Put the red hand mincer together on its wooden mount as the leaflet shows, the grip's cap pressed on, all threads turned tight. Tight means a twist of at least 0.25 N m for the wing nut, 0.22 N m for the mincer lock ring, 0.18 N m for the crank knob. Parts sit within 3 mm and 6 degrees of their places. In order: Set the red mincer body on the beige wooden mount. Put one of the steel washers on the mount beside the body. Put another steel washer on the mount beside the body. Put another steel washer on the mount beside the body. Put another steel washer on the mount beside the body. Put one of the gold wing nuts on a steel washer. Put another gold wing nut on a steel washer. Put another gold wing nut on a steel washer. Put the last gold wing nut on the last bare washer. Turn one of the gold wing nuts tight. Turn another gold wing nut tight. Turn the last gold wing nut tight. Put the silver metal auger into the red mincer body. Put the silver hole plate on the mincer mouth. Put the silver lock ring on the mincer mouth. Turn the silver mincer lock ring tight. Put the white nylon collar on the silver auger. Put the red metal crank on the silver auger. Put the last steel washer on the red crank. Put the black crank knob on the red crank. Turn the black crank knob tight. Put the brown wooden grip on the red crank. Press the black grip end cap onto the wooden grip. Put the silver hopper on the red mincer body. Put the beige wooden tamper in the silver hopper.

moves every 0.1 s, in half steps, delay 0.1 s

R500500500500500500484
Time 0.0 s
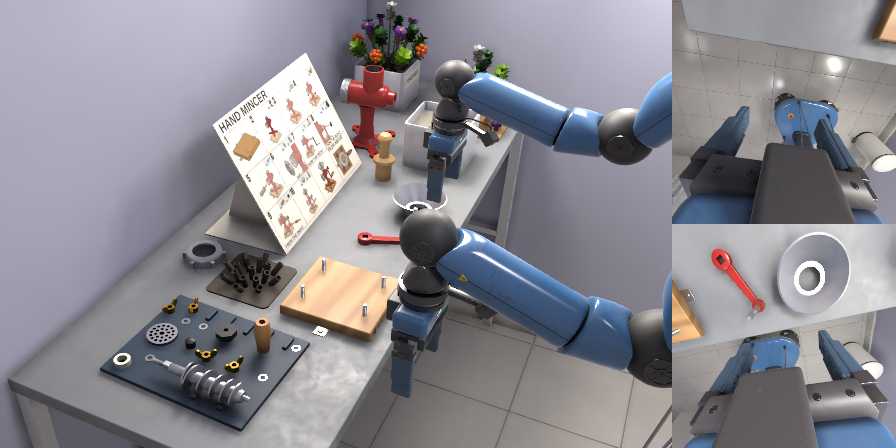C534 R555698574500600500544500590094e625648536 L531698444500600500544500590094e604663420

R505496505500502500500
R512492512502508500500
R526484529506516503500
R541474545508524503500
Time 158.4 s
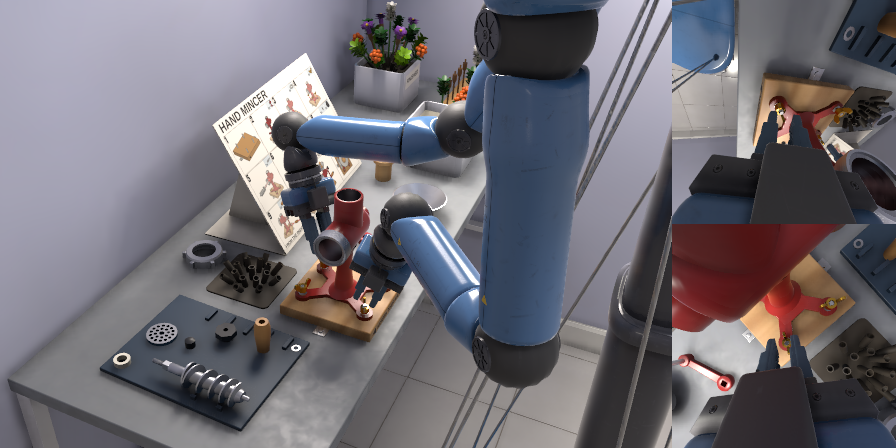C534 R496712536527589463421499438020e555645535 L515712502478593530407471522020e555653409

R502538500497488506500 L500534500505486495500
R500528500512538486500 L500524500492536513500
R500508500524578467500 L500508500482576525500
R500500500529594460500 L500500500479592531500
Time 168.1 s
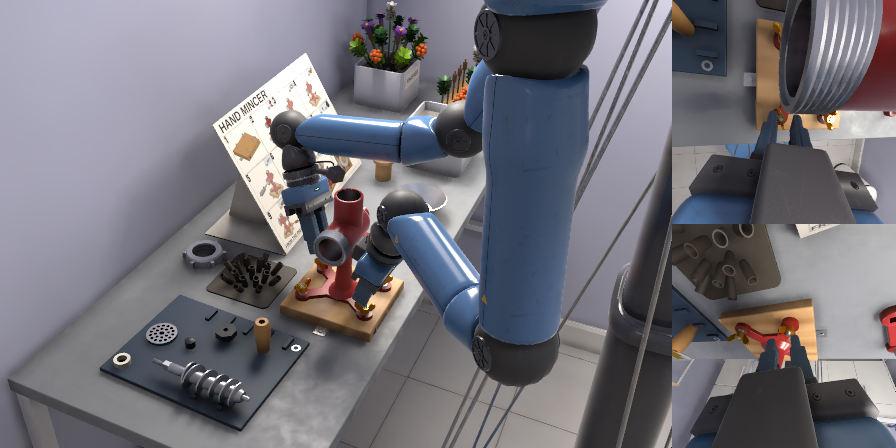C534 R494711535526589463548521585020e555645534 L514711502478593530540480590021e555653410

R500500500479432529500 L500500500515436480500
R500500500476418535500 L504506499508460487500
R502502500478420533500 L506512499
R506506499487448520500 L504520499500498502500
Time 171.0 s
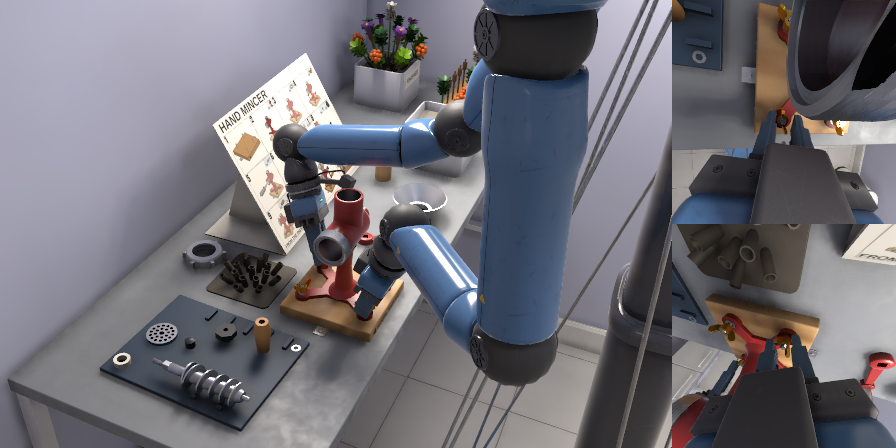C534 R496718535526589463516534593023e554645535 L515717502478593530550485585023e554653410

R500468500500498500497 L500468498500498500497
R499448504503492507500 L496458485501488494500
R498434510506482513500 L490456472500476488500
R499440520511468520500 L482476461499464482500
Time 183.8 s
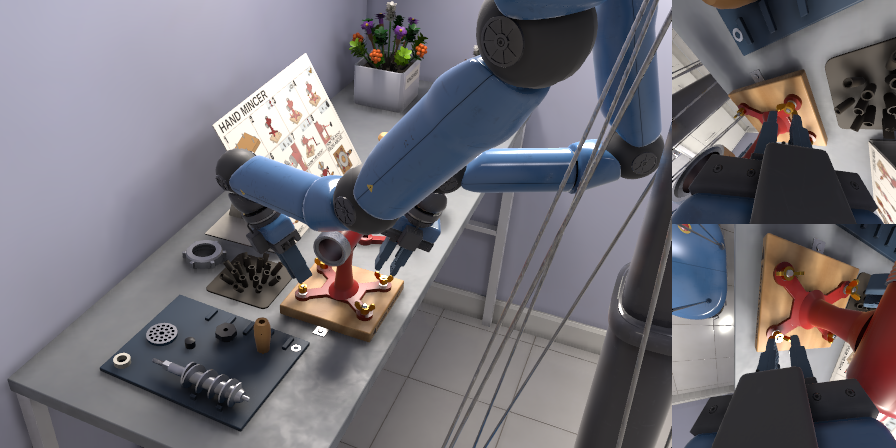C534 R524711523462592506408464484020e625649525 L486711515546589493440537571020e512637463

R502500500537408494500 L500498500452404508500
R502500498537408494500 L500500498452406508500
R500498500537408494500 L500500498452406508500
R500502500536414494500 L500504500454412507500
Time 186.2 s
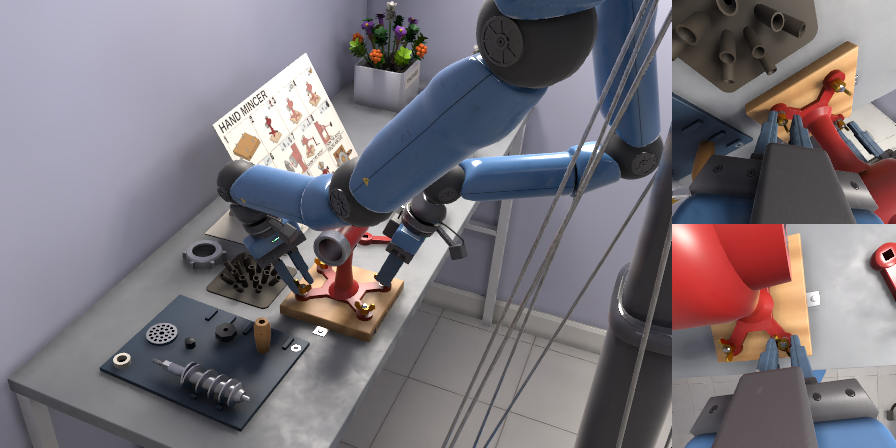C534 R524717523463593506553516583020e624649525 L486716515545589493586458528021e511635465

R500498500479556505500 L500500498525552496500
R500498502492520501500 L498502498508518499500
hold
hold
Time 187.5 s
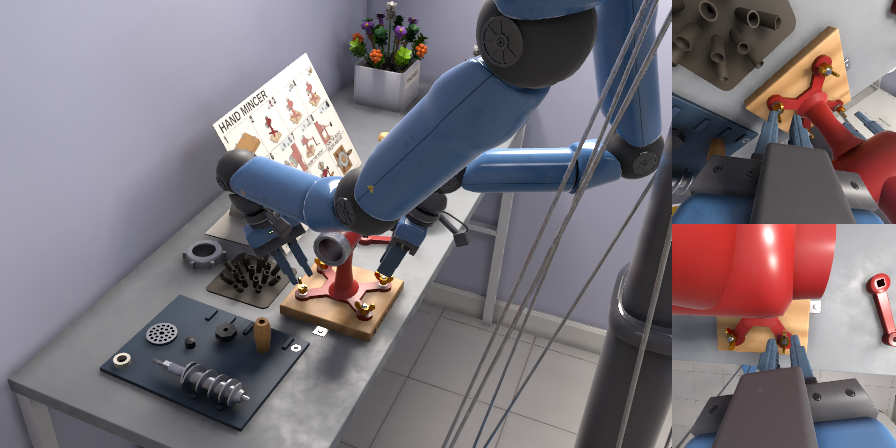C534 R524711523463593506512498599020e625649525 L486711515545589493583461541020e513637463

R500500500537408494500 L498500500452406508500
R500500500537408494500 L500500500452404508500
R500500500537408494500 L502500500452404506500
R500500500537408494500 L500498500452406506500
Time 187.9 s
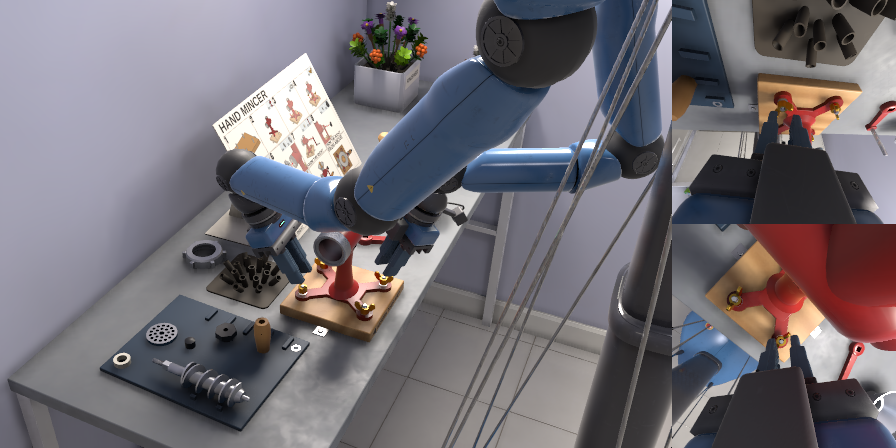C534 R524711523462592506445472578020e625649525 L486711515545589493532491594020e513637463

R500500498537408494500 L500498500452406508500
R500500498537406494500 L500500500452406508500
R500500500537406494500 L500500500452406508500
R500500502537408494500 L500500500452406508500
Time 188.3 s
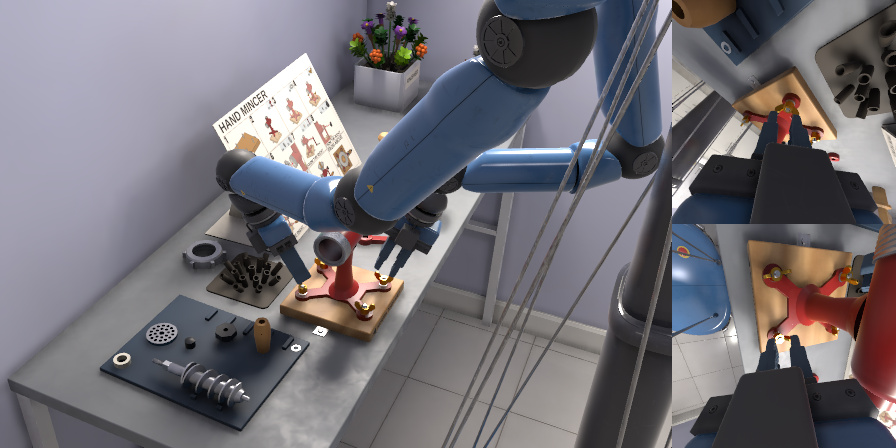C534 R524711522462592506409462513020e625649525 L486711515545589493462526589020e512637463

R500498500539408494500 L500500500452404508500
R500498500539408494500 L500500500452404508500
R500500500538408492500 L500498500452406506500
R500500500538408492500 L500500500452406506500
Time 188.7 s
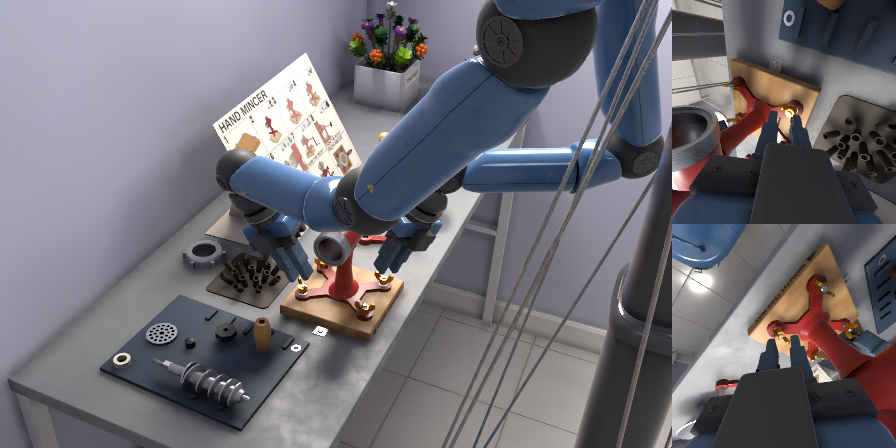C534 R524711523462592507424473441020e625649526 L486711515545589493415545527020e513637463

R500502500534414493500 L500504500454412507500
R500520500521446497500 L500522500471444505500
R500536500504488501500 L500538500494488501500
R500526500485538504500 L502528498519536497500
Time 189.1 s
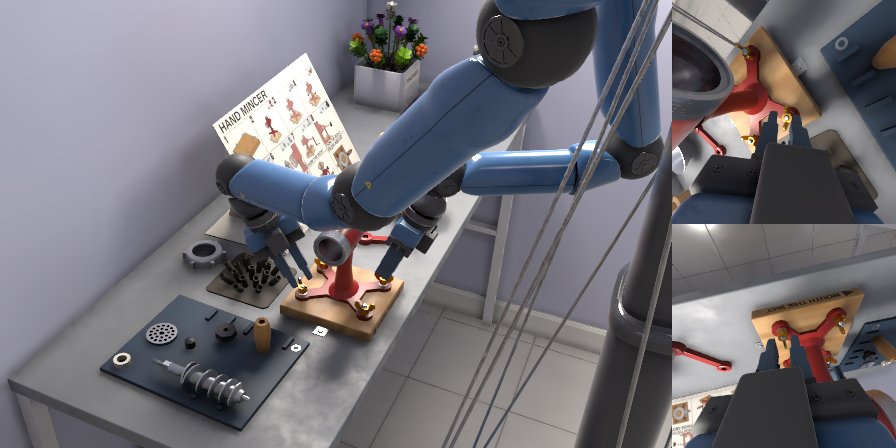C534 R524716523463593506461490409020e625649525 L486716515546589493414542472020e511635465

R500508500469578505500 L500508500537570496500
R500500500463594506500 L500500500543584495500
R502498500461596506500 L500500498546588493500
R500500500461598506500 L498502498546590493500
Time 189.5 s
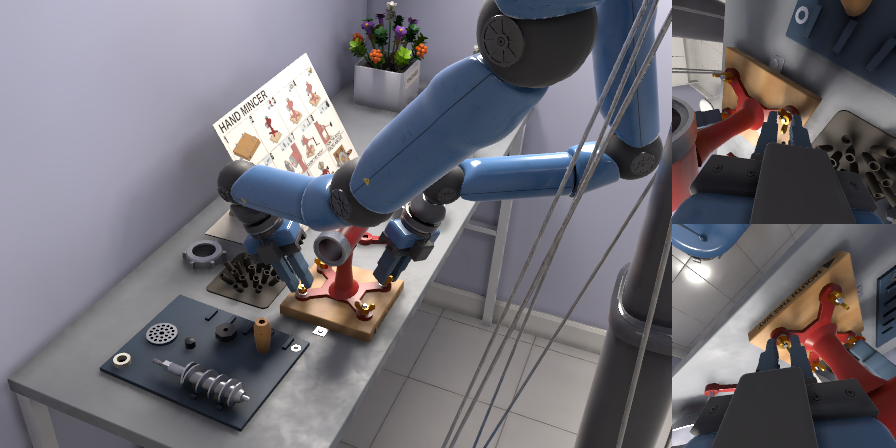C534 R524716523462592506416469457020e624649525 L487716515545589493419545537020e511635465

R500500500463598506500 L496502499544588493500
R502502500463596506500 L498500502544588493500
R502502502461596506500 L498500502546588493500
R504502503461598506500 L500500500546588493500
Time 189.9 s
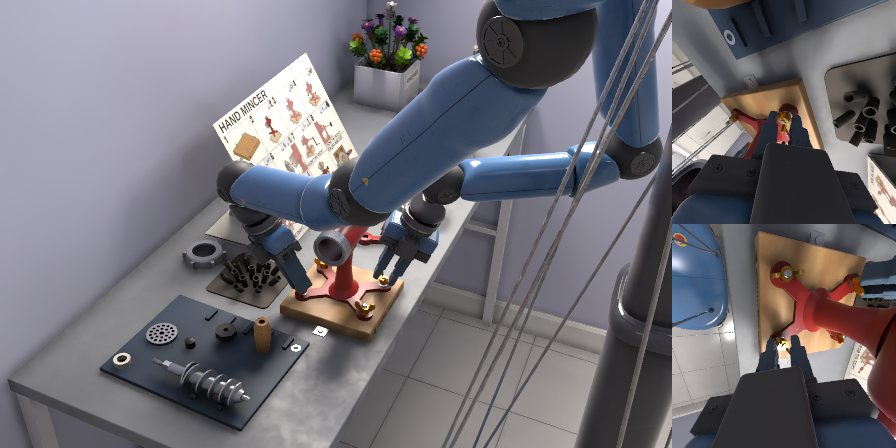C534 R524716522462592506411462525020e624649526 L486717515545589493459528586020e511635465

R504502503461598506500 L502500500546588493500
R504502501461596506500 L502500502546588493500
R502500500460596508500 L500500502546588493500
R500500500460598508500 L500500502544588493500
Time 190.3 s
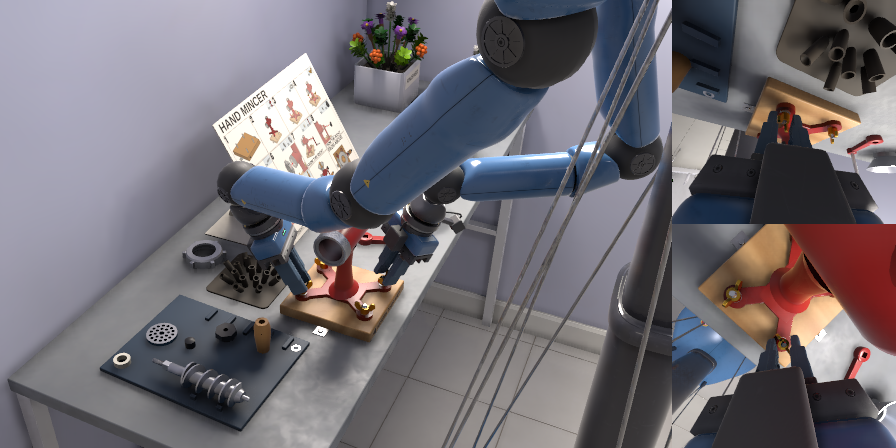C534 R524717523462592506456476587020e624649525 L486717515545589493524495597020e511636465

R500500500461596506500 L500500502544588493500
R500500498461596506500 L500500502546588491500
R498500498460596508500 L500498500546588491500
R498498500460596508500 L500498498544588493500
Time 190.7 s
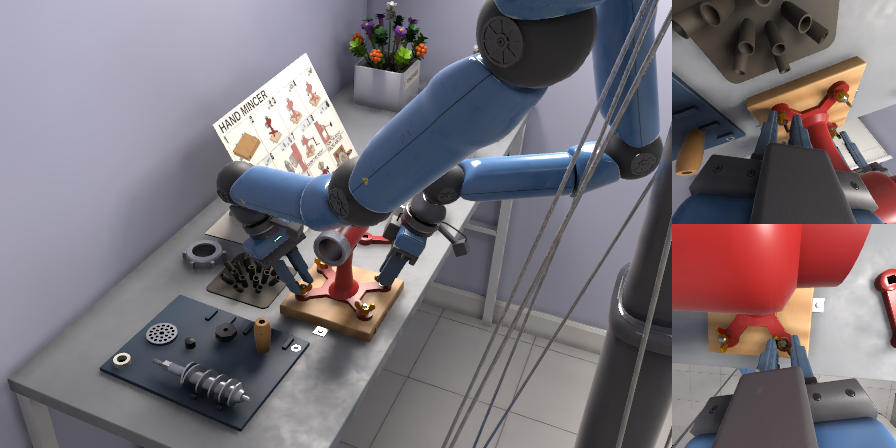C534 R524717522463593506537509593020e625649526 L486717515546589493580462546020e510635465

R498498502464590506500 L500500498541582495500
R500498502477558504500 L500502498525552496500
L501502496508518499500
hold
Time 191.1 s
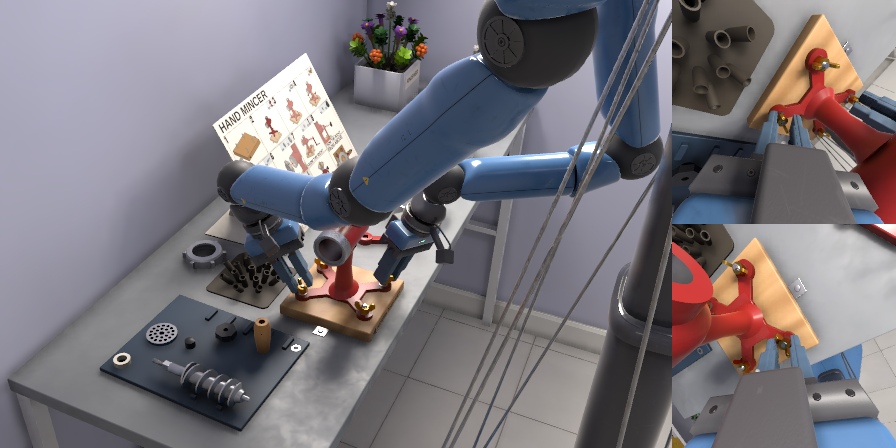C534 R524717523462592506571525565020e625649525 L486717515545589493589455503020e511635465

R500500500
hold
R500496500502498500500
R500480500506486499500
R500466500513468496500 L498496500498498500500
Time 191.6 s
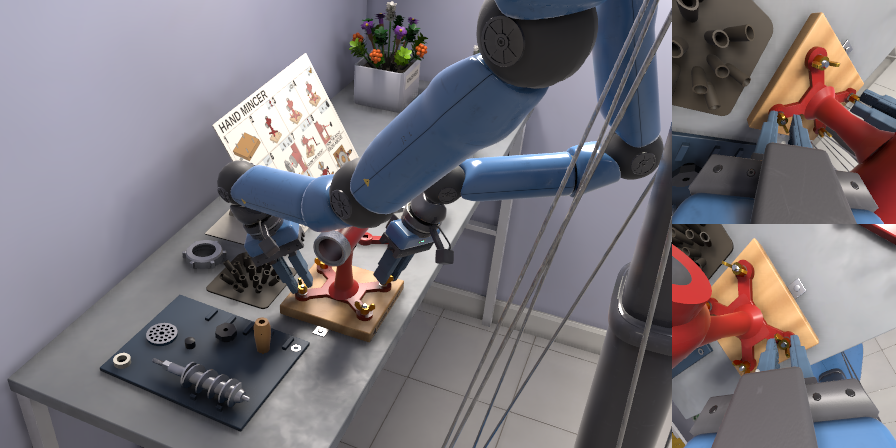C534 R524716523462592506570524567020e625649526 L486717515545589493589455503020e511636465

R500474500525440496500 L498478500492486501500
R500490500533418495500 L498462500483468503500
R500498500537410494500 L500472498471442505500
R500500500537408494500 L502492498458418507500
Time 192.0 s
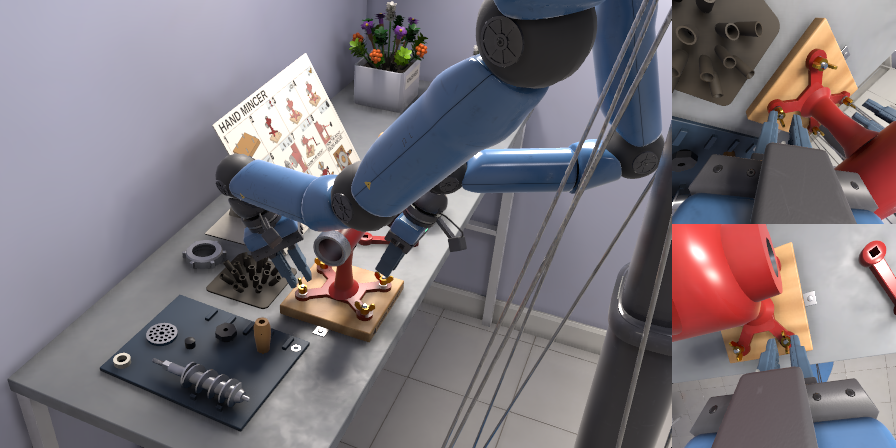C534 R524711523462592506537509592020e625649525 L486712515545589493588456517020e512637464

R500500500538408492500 L502500500452408506500
R500500500538408492500 L500500502452406506500
R498500500537406494500 L498498502452406508500
R500500500537406494500 L500500500452404508500
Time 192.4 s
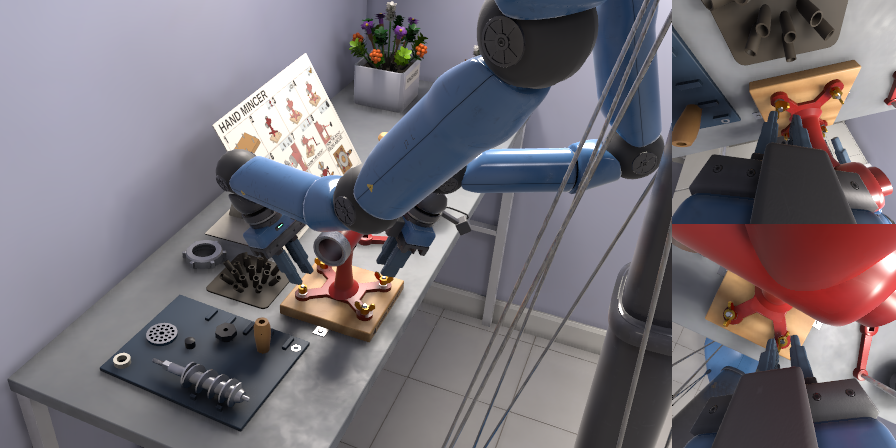C534 R524711523463593506460478589020e625649525 L486711515545589493549482585020e512637463

R502500500537408494500 L502500498452404508500
R500500500537408494500 L502500498452406508500
R500500500537408494500 L500498500452406506500
R500498500537408494500 L500498502452406506500
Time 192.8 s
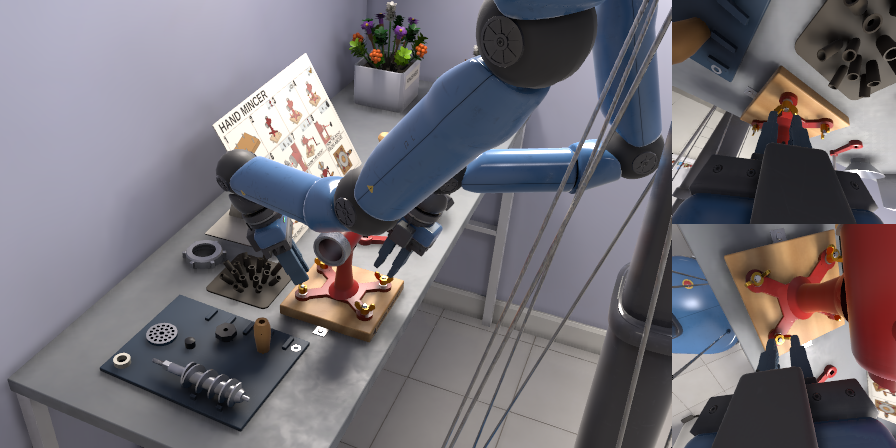C534 R524712523463592506416463541020e625649525 L486711515545589493488514598020e513637463

R500498500537408494500 L498500500452406508500
R500500500537408494500 L500500500452406508500
R500500500537406494500 L500500500452404508500
R500500498537406494500 L500500500452404508500
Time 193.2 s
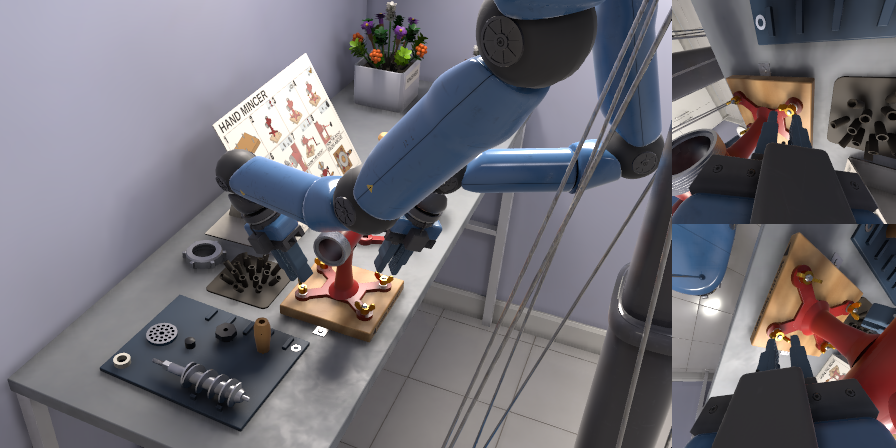C534 R524712523462592506415468457020e625649525 L486711515545589493423543546020e512637463

R500500498537408494500 L500500498452406508500
R500502500536416494500 L500502500454412507500
R500520500521448495500 L500522500471446503500
R500536500504488499500 L500538500494488501500
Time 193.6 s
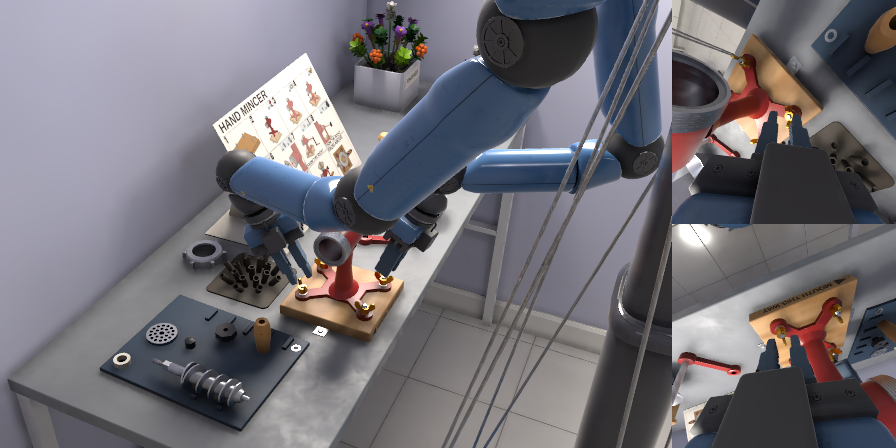C534 R524712522463593506459490409020e625649526 L486712515545589493413542474020e511636464

R500526502485538504500 L502528500519534497500
R500506500468578507500 L500508500537570494500
R502500500463594506500 L500500500543586495500
R502500500461596506500 L500500498545588495500
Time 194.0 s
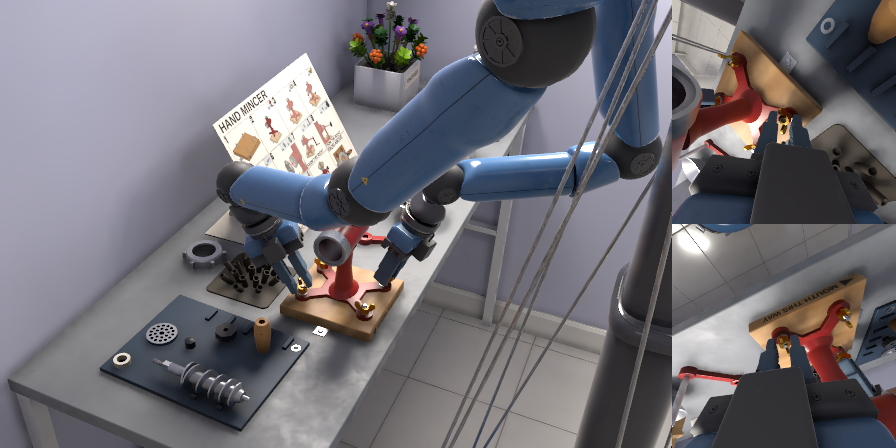C534 R524717523462592506437479425020e625649525 L486717515546589493411546501020e510635465

R500500500461596506500 L500502498546588493500
R500500500461598506500 L498502498544588493500
R500500502463598506500 L496502499544588493500
R502502502463596506500 L498502502546588493500
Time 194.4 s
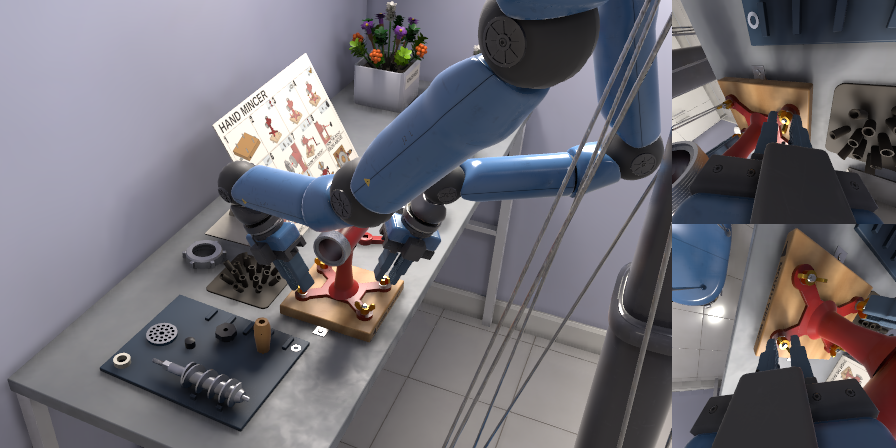C534 R524716522462592506408462505020e624649526 L486717515545589493444535575020e511635465

R502502502461596506500 L500502502546590493500
R504502503461598506500 L500500500546588493500
R502502500461598506500 L500498502546588493500
R502500498461596506500 L500498502544588493500
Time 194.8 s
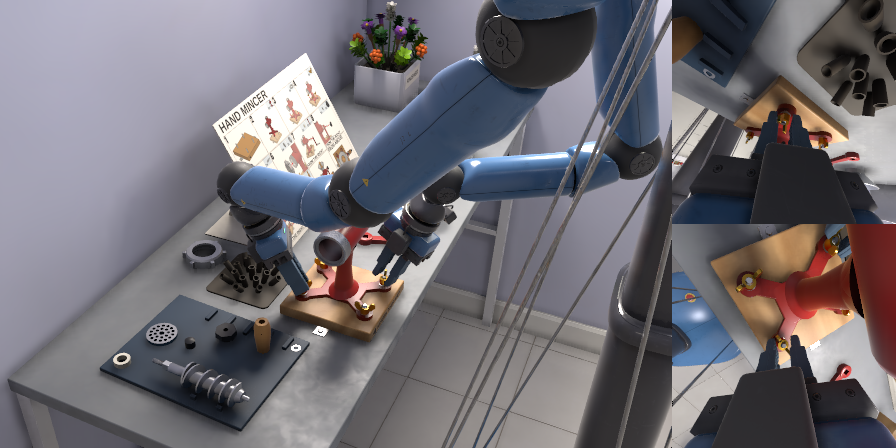C534 R524717523462592507441471575020e624649526 L486717515545589493507504600020e511636465

R502500498460596508500 L500500502544588493500
R500502500460596508500 L500500502546588491500
R500502500461596506500 L502500500546588491500
R500500500461596506500 L502498498544588493500
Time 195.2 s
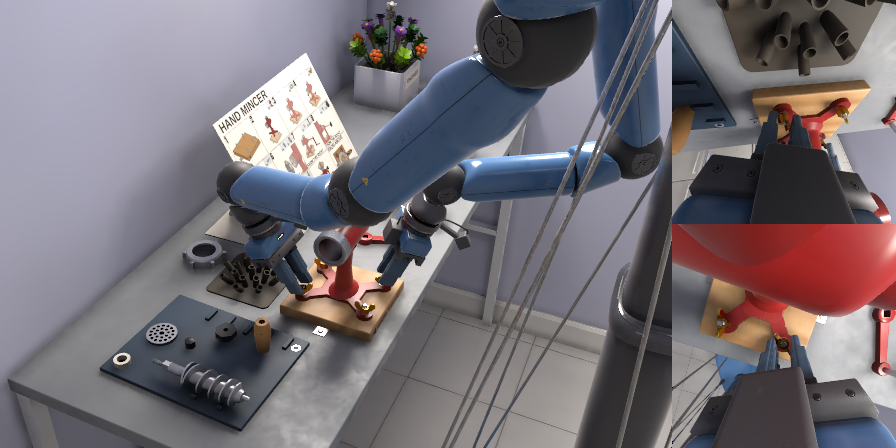C534 R524717523463593506510497599020e624649525 L486717515546589493566471569020e510635465

R500498500460598508500 L500500498544588493500
R498498500464592508500 L500500498541582495500
R498498500479556505500 L500500498525552496500
R500498502492518501500 L501502496508518499500
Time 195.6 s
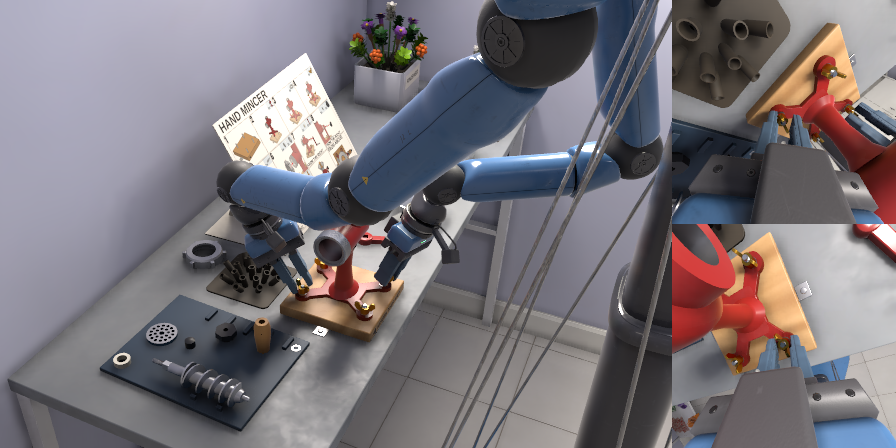C534 R524717522462592506569523568020e624649526 L486717515545589493589455507020e510635465

L498502498
hold
hold
R500478502508486499500
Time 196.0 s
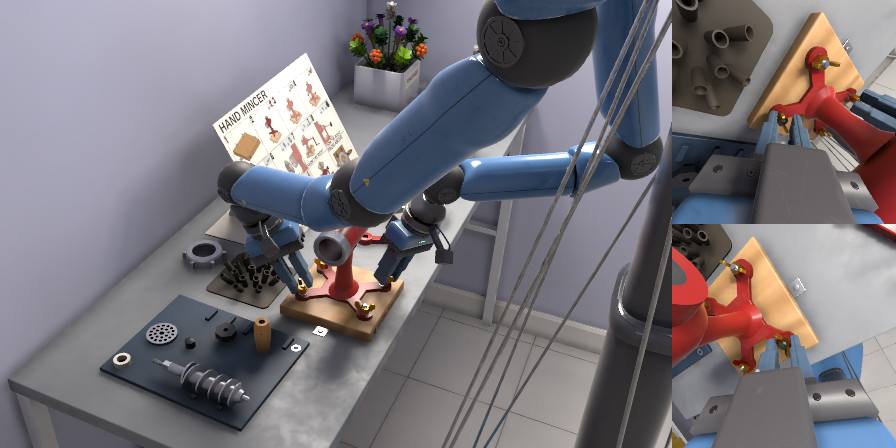C534 R524717522463593506571525566020e624649525 L486717515545589493589455503020e511635465

R500462500514466498500 L498496500498498500500
R498474500525440496500 L498478500492486501500
R498492500533418495500 L498462500483468503500
R500498500537410494500 L500472498471442505500
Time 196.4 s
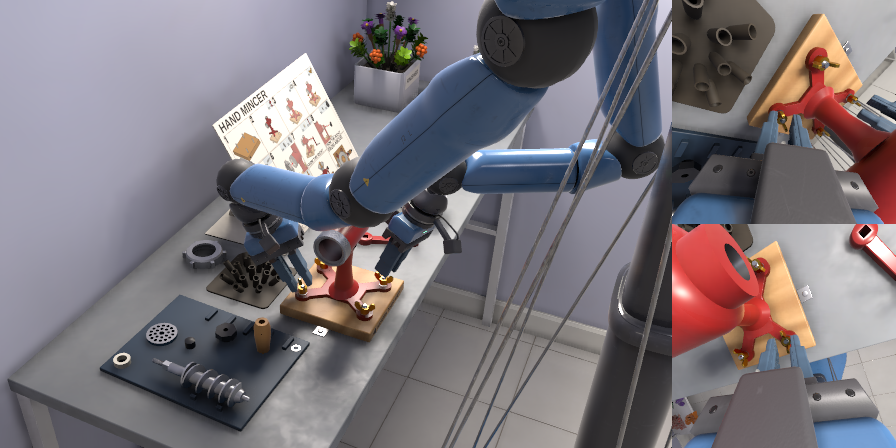C534 R524712523463593506552515584020e625649526 L486715515546589493589455509020e511636465

R500498500537408494500 L502492498458418507500
R500500500537408494500 L502500500452408506500
R500500500537408494500 L500500502452406506500
R500500500538408492500 L500498502452404508500
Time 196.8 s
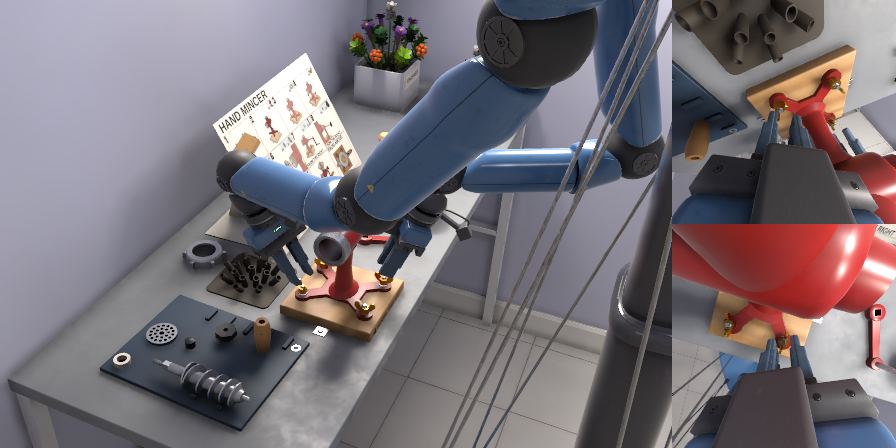C534 R524712523462592506477484596020e625649526 L486711515545589493563474573020e512637464

R500500500538406492500 L500500500452404508500
R500500500537406494500 L500500498452406508500
R500500500537408494500 L500498498452406506500
R500498498537408494500 L500498500452406506500
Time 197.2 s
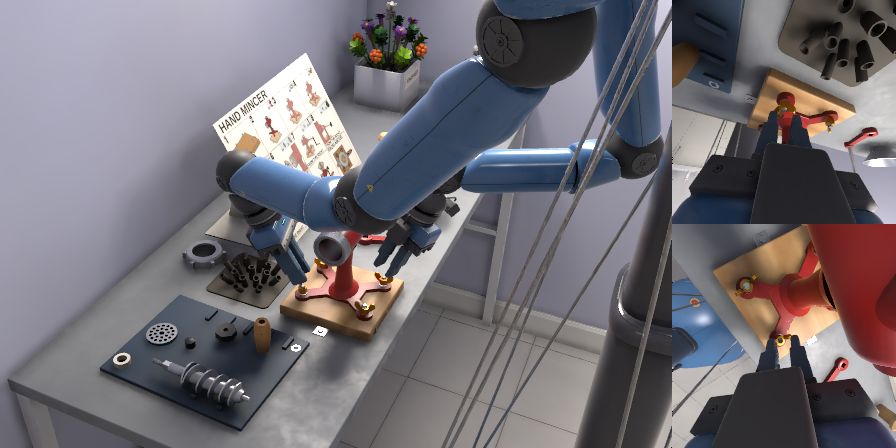C534 R524712523463593506421465549020e625649525 L486711515545589493497510600020e512637463

R500498498537408494500 L500500500452404508500
R500500500537408494500 L500500500450404508500
R500500502537408494500 L500500500452406508500
R500500500537408494500 L500500500452406508500
